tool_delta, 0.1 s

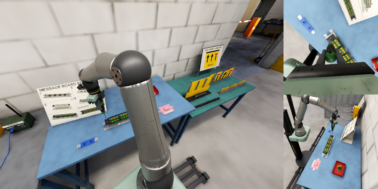R -264 490 448, 5 100 -1, 13 1 99, 31. Base. Camera 713, 0 66 75, 100 0 0

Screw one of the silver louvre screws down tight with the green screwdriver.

R501500495500500476491 B500500500
